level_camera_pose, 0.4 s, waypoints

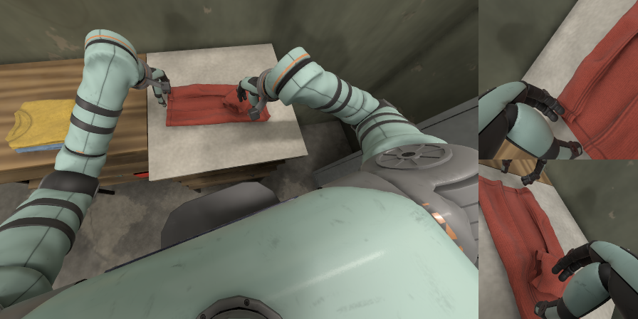R 47 395 295, 0 100 -1, -53 1 85, 40, tips 13 13 104, 18 65 105, 3 65 105. L -204 424 334, 0 99 -13, 0 -13 -99, 40, tips 13 -13 104, 18 -66 105, 3 -66 105. Base. Head -20 63. Camera 477, 6 95 30, 100 -6 0
R512599324500600499447501585040t500500500i500500500m500500500 L449606334500599487500487401040t500500500i500500500m500500500 B500500500 E500500

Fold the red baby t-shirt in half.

R512599324500600499446501584040t500499500i500500501 L449601334499600493491493401040
